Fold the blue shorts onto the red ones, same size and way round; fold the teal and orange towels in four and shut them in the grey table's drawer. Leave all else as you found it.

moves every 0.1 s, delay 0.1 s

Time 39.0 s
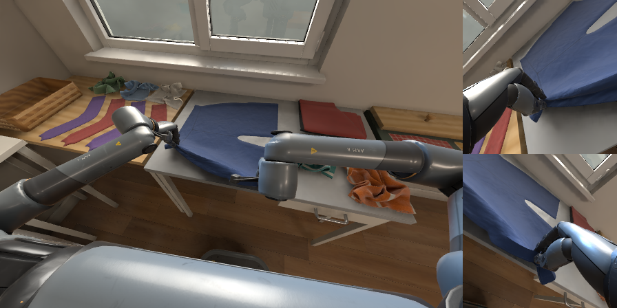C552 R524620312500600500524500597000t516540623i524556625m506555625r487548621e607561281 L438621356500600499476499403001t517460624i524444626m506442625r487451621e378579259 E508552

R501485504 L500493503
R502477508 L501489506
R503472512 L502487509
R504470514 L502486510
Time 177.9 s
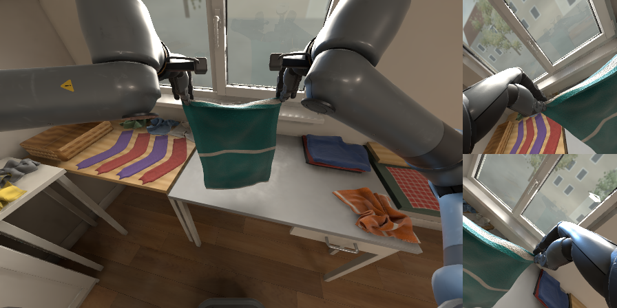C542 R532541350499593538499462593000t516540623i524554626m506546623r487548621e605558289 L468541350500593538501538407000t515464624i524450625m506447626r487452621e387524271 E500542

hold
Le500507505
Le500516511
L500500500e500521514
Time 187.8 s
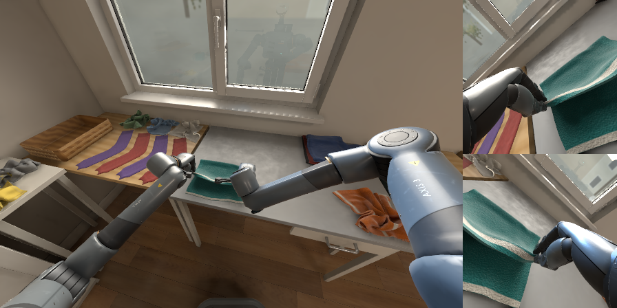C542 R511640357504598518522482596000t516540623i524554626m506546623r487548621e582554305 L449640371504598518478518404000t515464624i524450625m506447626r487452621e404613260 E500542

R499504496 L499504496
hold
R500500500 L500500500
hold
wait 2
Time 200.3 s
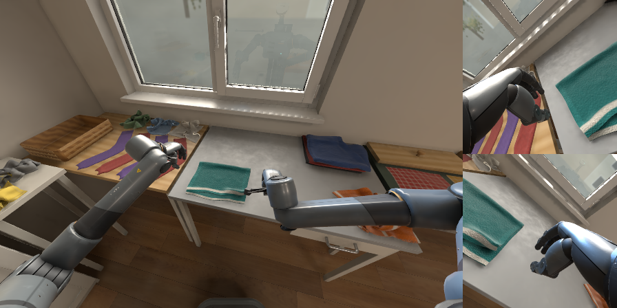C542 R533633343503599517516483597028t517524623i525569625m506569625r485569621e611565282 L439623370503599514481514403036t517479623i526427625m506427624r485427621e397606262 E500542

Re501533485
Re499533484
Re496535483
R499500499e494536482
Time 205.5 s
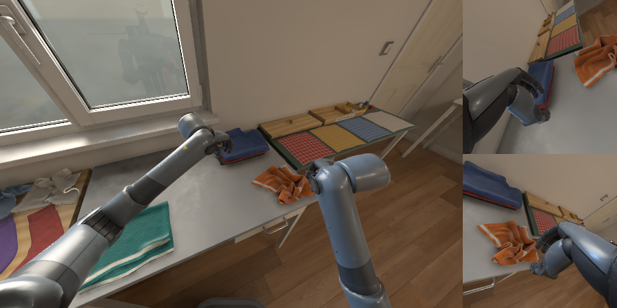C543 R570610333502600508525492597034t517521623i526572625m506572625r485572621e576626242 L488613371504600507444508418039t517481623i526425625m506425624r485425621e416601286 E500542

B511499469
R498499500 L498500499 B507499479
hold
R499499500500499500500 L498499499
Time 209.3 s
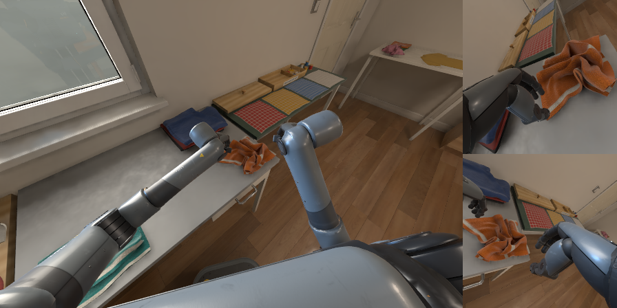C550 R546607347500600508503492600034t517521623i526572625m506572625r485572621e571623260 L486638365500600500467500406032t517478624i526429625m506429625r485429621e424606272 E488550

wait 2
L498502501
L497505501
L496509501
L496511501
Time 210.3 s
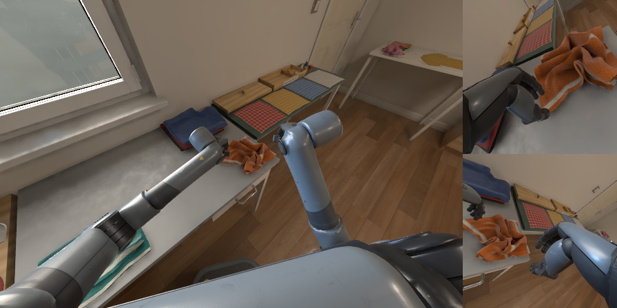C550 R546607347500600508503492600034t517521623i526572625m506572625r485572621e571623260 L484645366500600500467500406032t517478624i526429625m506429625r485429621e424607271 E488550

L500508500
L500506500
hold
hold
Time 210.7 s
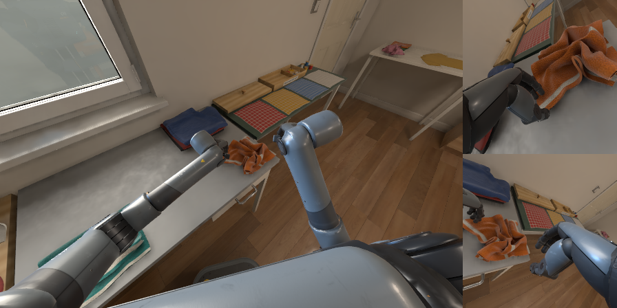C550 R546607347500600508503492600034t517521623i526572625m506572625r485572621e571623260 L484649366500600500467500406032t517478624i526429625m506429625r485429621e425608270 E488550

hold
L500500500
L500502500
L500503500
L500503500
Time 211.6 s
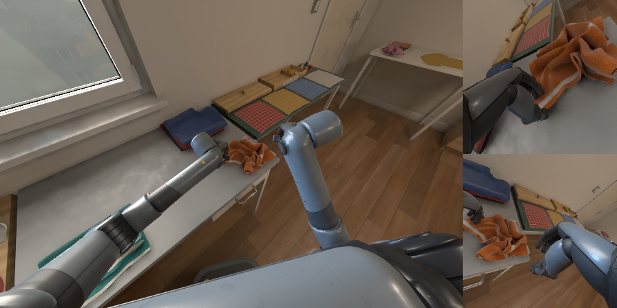C550 R546607347500600508503492600034t517521623i526572625m506572625r485572621e571623260 L484651366500600500467500406032t517478624i526429625m506429625r485429621e425608270 E488550

L500504500
hold
Li500499500
Lm500499500
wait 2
Lt500494500i500504500m500504500r500505500
L500504500
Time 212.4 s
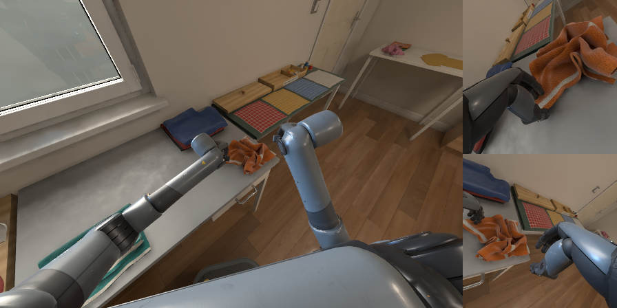C550 R546607347500600508503492600034t517521623i526572625m506572625r485572621e571623260 L484651366500600500467500406032t517478624i526429624m506429624r485429621e425608270 E488550

Lm500504500r500505500
L499504499t500495500i500504500m500504500r500505500
Lt500495499i500504500m500504500r500505500
Lt500495500i500504500m500504500r500505500
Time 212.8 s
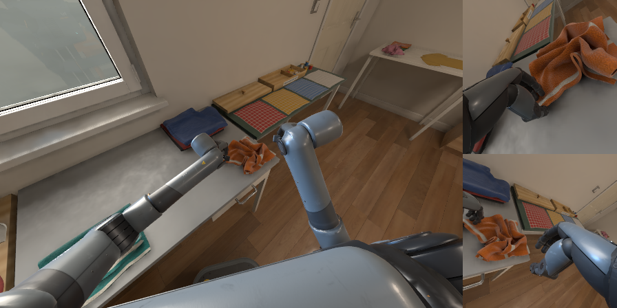C550 R546607347500600508503492600034t517521623i526572625m506572625r485572621e571623260 L484651367500600501467501406020t517471624i525433625m506434624r486436621e425608270 E488550

Lt500496500i500505500m500504500r500505500
Lt500497500m500504500r500505500
Lt500496500i500505500m500504501r500505500
Lt500496500i500505500m500504501r500505500
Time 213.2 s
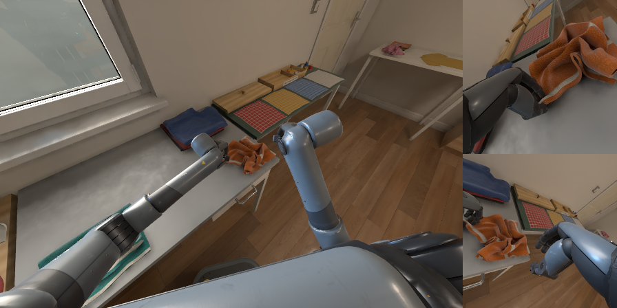C550 R546607347500600508503492600034t517521623i526572625m506572625r485572621e571623260 L484651367500600501467501406011t517466624i525437625m506439624r486442621e425608270 E488550

L499505499t500496500i500505500m500504500r500505500
Lt500495500i499506500m500505500r500505500
L499505498t500495500i499506500m500505500r500505500
L499504498t500494500i499507500m500505500r500505500
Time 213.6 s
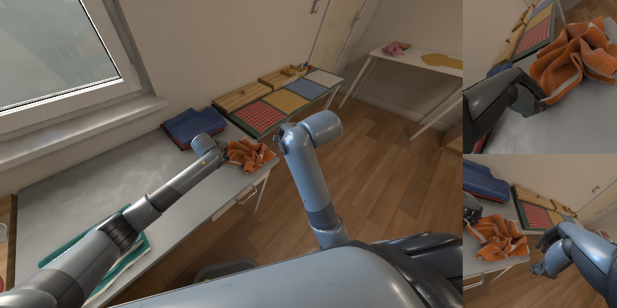C550 R546607347500600508503492600034t517521623i526572625m506572625r485572621e571623260 L484651367500600501467501406005t517463624i525441625m506443625r487447621e425608270 E488550

Lt500492499i500501499m500506499r500504500
Lt500497499m500507499
Lt501491498i499508498m500503499
Lt502484495i499513497m500505497
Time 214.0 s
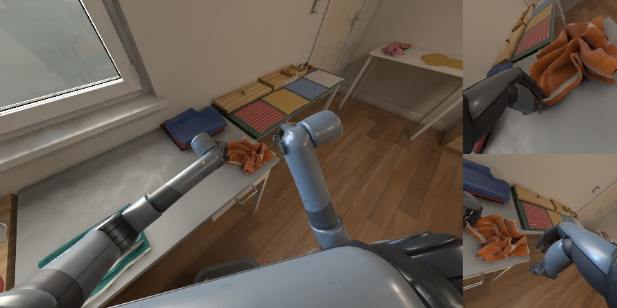C550 R546607347500600508503492600034t517521623i526572625m506572625r485572621e571623260 L484651367500600501467501406003t516463625i524442625m506446626r487452621e425608270 E488550

Lt503476491i499516495m500506496
Lt503473490i499517494m500507496
L499504499
hold
hold
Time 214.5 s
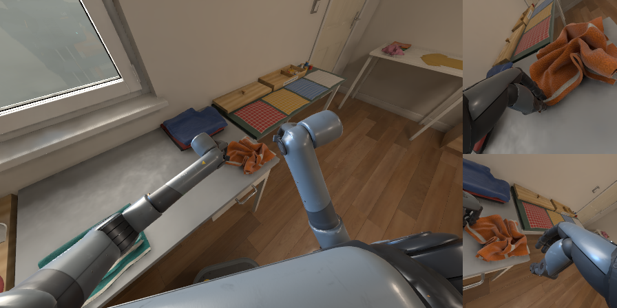C550 R546607347500600508503492600034t517521623i526572625m506572625r485572621e571623260 L484651366500600500467500406000t516462625i524445626m506445625r487452621e425608270 E488550

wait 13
L498498499
L497492498
L495485496
L493480494
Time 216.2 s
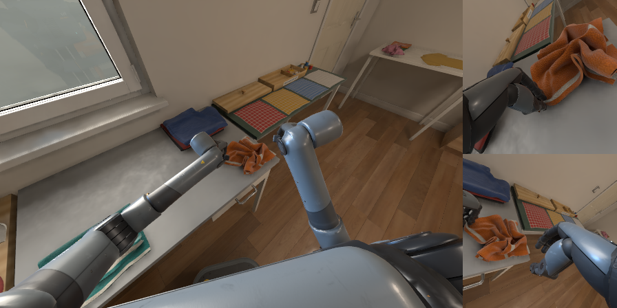C550 R546607347500600508503492600034t517521623i526572625m506572625r485572621e571623260 L484649366500600500467500406000t516462625i524445626m506445625r487452621e425608269 E488550

L489481490500496501500
L486485486499492500500
L483490484499491500500
L483492483500492500500
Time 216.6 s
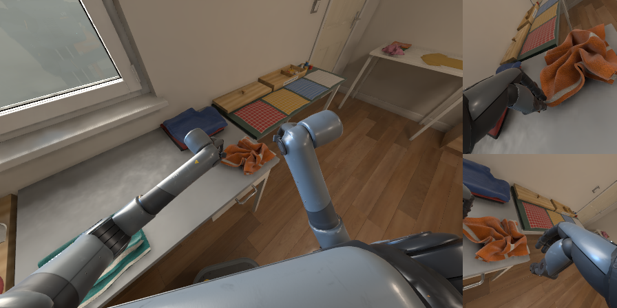C550 R546607347500600508503492600034t517521623i526572625m506572625r485572621e571623260 L480642362499600500471500404000t516462625i524445626m506445625r487452621e421609267 E488550

L483494482500493500500
L483495482500492500500
L483496482500491500500
L484497482499491500500
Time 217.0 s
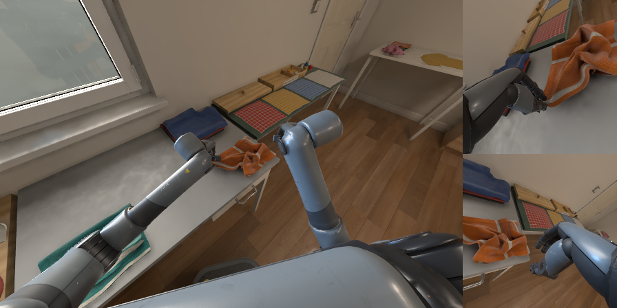C550 R546607347500600508503492600034t517521623i526572625m506572625r485572621e571623260 L472638354500600500485500401000t515462625i524445626m506445625r487452621e416612259 E488550

L483497482499491501500
L483497482500490501500
L484498481500489500500
L484499481500490500500e493503484
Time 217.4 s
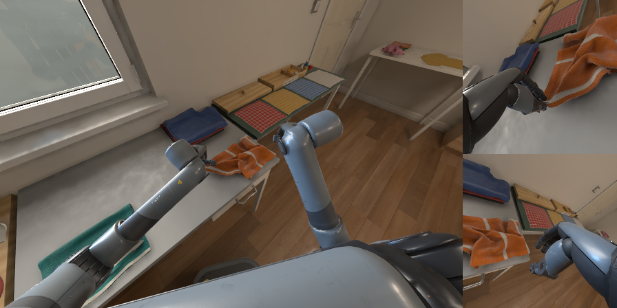C550 R546607347500600508503492600034t517521623i526572625m506572625r485572621e571623260 L465637345500600500499500400000t515462625i524445626m506445625r487452621e413615251 E488550

L485499483499491500500
L487499485499491500500
L490499489500493500500
L493500491500496500500
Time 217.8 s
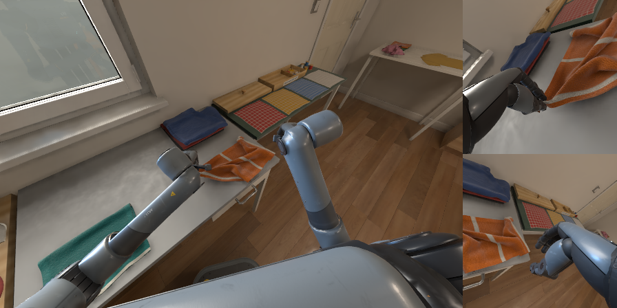C550 R546607347500600508503492600034t517521623i526572625m506572625r485572621e571623260 L459636338500600500513500401000t515462625i524445626m506445625r487452621e411616244 E488550

hold
L499500499
hold
hold
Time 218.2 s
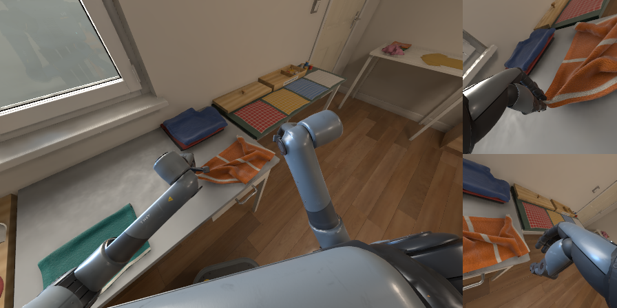C550 R546607347500600508503492600034t517521623i526572625m506572625r485572621e571623260 L456636335500600500518500402000t515462625i524445626m506445625r487452621e411617241 E488550

hold
hold
L500500500500499500500
hold
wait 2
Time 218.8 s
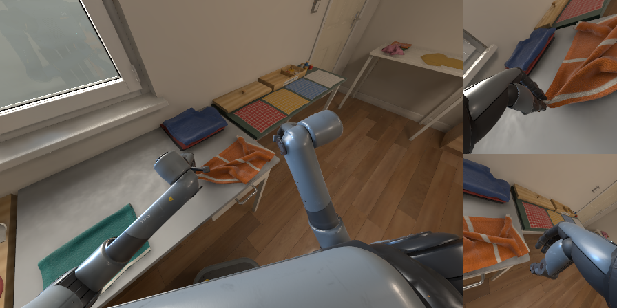C550 R546607347500600508503492600034t517521623i526572625m506572625r485572621e571623260 L456636335500600500519500402000t515462625i524446626m506445625r487452621e411617241 E488550

R494503497499500500500 L499499501500501500500
R488506494498499500500 L498499503500503500500
R481509491498498500500 L496498505500504500500
R476512488497498500500 L495497507500505500500
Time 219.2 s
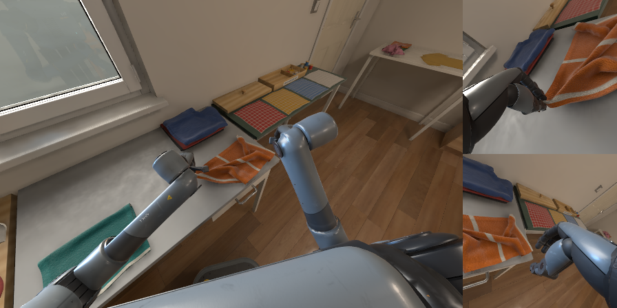C550 R542609345500600506502494600034t517521623i526572625m506572625r485572621e570623259 L456636336500600500516500401000t515462625i524446626m506445625r487452621e410616242 E488550

R473514488497498500500 L495497507500506500500
R473515489497497499500 L495498507500505500500
R473516490496497500500 L495498507500505500500
R473516490496498500500 L495498507500506500500
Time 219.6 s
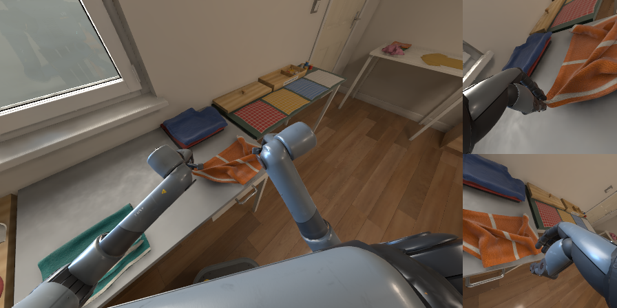C550 R530615340501600502498498600034t517521623i526572625m506572625r485572621e568625256 L453635339500600499508499400000t515462625i524445626m506445625r487452621e408615243 E488550

R473516491497498500500 L496498508500506500500
R474516492497497500500 L496499508500505500500
R474516492496497500500 L496499508500506500500
R473516493496498500500 L496499508500507500500
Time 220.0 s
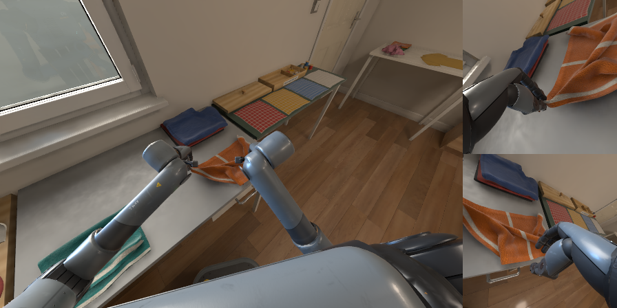C550 R519623336501600497495503600034t517521623i526572625m506572625r485572621e565625255 L452634343500600499499499400000t515462625i524445626m506445625r487452621e406613245 E488550

R472515494497499500500 L495500507500507500500
R471514495497499500500e497499509 L496501507500507500500
R471515495497498500500e503497514 L497500508500507500500
R474516496497498500500e497499511 L497500509500507500500
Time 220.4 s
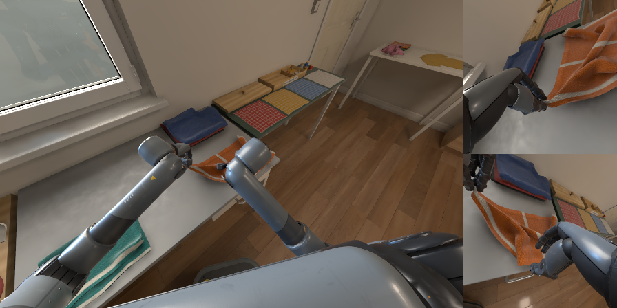C550 R506629333501600492493509599034t517521623i526572625m506572625r485572621e562626257 L450634346500600499488499401000t515462625i524445626m506445625r487452621e404611247 E488550

R478520498497499500500e493501504 L497500508501508500500
R482524499496499500500 L497500507500508500500
R490525499 L498500505500505500500
R498525499 L500501504
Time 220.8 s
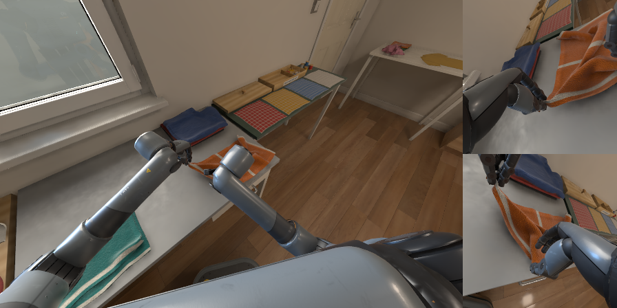C550 R497639332502599486491514599034t517521623i526572625m506572625r485572621e560625260 L448634350499600500477499403000t515462625i524445626m506445625r487452621e402608249 E488550

R501521499
R501514500
R500507500 L500501500
hold
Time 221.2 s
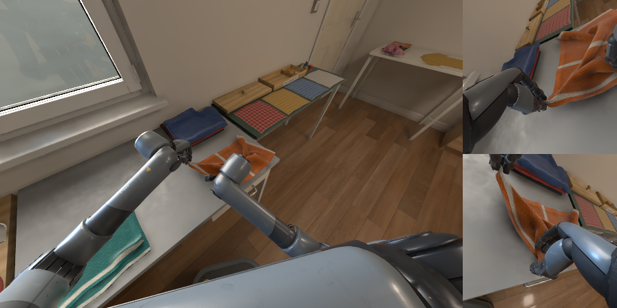C550 R497647332502599486491514599034t517521623i526571625m506572625r485572621e561626257 L448634350499600500476500403000t515462625i524445626m506445625r487452621e402608250 E488550

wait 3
R500501500
Rm500501499
R500501500
R500501499i500501500
R500502499
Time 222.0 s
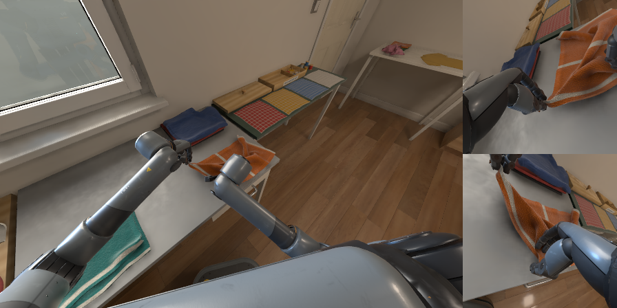C550 R497647332502599486491514599034t517521623i526571625m506572624r485572621e561626257 L448635350500600500476500403000t515462625i524445626m506445625r487452621e402608250 E488550

R500501500m500501501
R500501500
hold
hold
R500502500
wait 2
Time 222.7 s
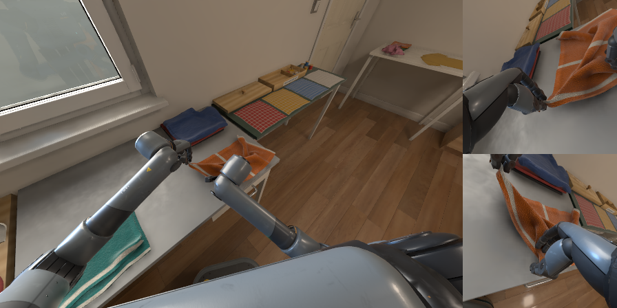C550 R497648332502599487491514599034t517521623i526572625m506572625r485572621e561626256 L448635350500600500476500403000t515462625i524445626m506445625r487452621e402608250 E488550

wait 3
Rm500500501
Rr500500499
hold
hold
R500498500
R500495500500502500500i500501499r500500501
R498491500500503501500
R496487500499504501500i500501500m500501500e497498509
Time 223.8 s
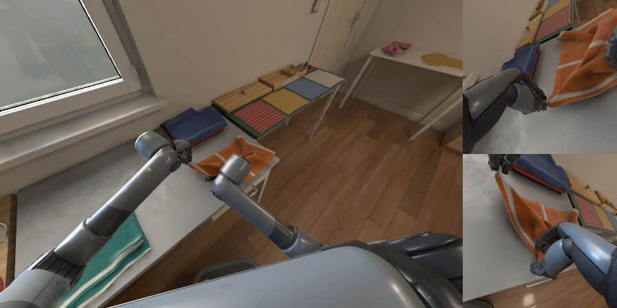C550 R497647331502599486492514599034t517521623i526572625m506572625r485572620e561626257 L448635350500600500476500403000t515462625i524445626m506445625r487452621e402608250 E488550

R494489500499506499500i500500501m500500499e497497515
R491493500500507498500e495498516 L500500500
R488496501500506498500e494497518
R486498502500506497500e494495521
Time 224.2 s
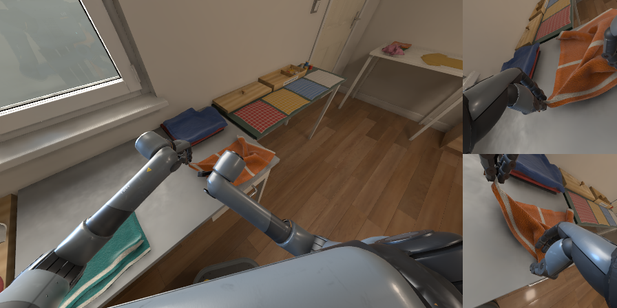C550 R493642331501599486501514599035t517521623i526572625m506572624r485572621e559625262 L448635350500600500476500403000t515462625i524445626m506445625r487452621e402608250 E488550

R486499502500506497500e494494522
R486499502500505497500e494494522
R486499502500505498500e493493522
R486499502499505498500e491493520
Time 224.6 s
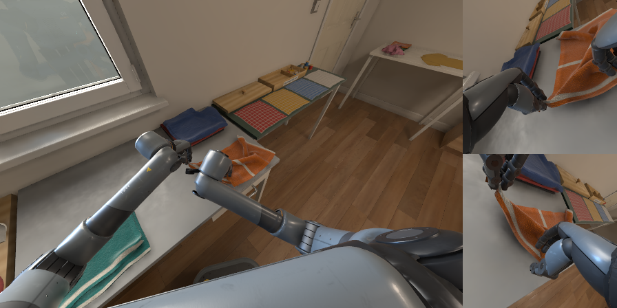C550 R488642332504599486509514599035t517521623i526572625m506572624r485572621e556623271 L448635350500600500476500403000t515462625i524445626m506445625r487452621e402608250 E488550

R488499502499506497500e487495514
R490500501500507497500e485497508
R495505501500505498500
R499510501 L500500500500501500500
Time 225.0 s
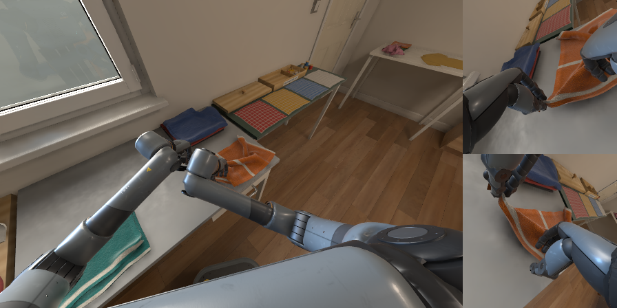C550 R483642333507599484519514597035t517521623i526572625m506572624r485572621e551620277 L448635350500600500476500403000t515462625i524445626m506445625r487452621e402608250 E488550

R502512501
R503511501
R503509501
R502506501
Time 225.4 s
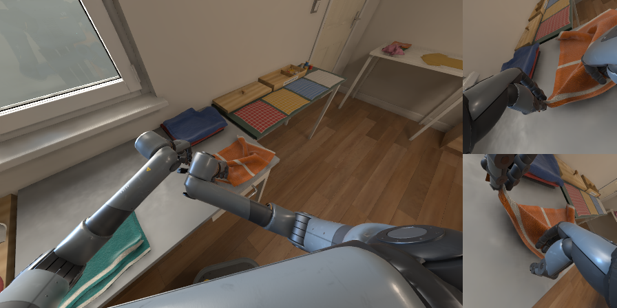C550 R483647333507598484521514597035t517521623i526572625m506572624r485572621e551621277 L448635350500600500476500403000t515462625i524445626m506445625r487452621e402608250 E488550

R501503500
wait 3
R500500500
R500501500
R500502500
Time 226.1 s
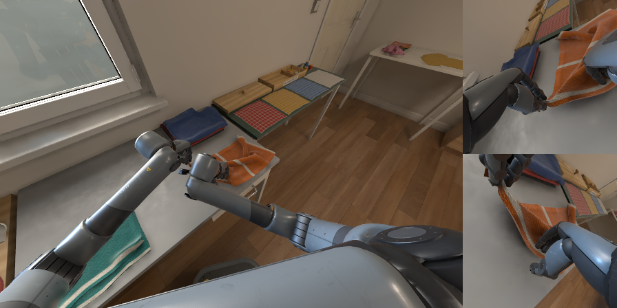C550 R484648333507598484521514597035t517521623i526572625m506572624r485572621e552621276 L448635351500600500476500403000t515462625i524445626m506445625r487452621e402608250 E488550

R500502500
R500502499
R501502499
hold
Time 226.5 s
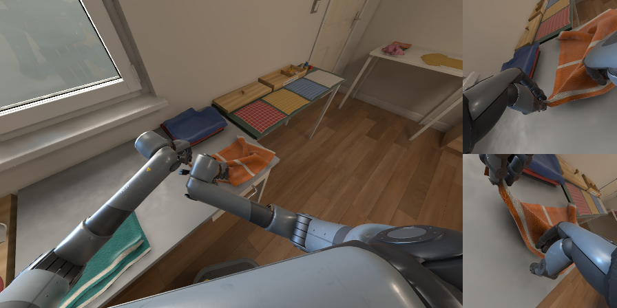C550 R483649334507598484521514597034t517521623i526572625m506572624r485572621e552621276 L448635351500600500476500403000t515462625i524445626m506445625r487452621e402608250 E488550

hold
hold
R500502500
hold
hold
Ri500500499
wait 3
